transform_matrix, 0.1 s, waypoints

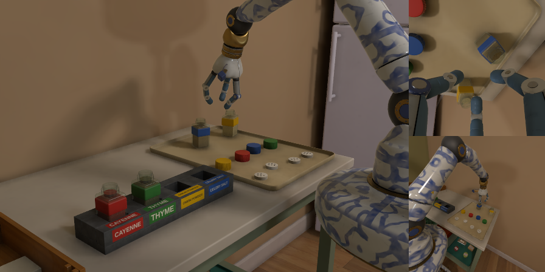R 646 -74 155, 30 -5 -95, 95 -2 31, 43, tips 0 -29 147, 26 15 146, -25 14 147. Base. Camera -204 930 444, 64 -71 -29, -74 -67 0
matrix: 0.031 0.952 0.304 0.646 0.999 -0.017 -0.047 -0.074 -0.039 0.305 -0.951 0.155; gripper: 0.043; thumb: 0.000 -0.029 0.147; index: 0.026 0.015 0.146; middle: -0.025 0.014 0.147
base: 0.000 0.000 0.000

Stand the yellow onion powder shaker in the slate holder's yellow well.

matrix: 0.168 0.974 0.149 0.677 0.985 -0.162 -0.051 -0.146 -0.025 0.155 -0.988 0.146; gripper: 0.044; middle: -0.026 0.015 0.146
base: 0.001 -0.001 0.001
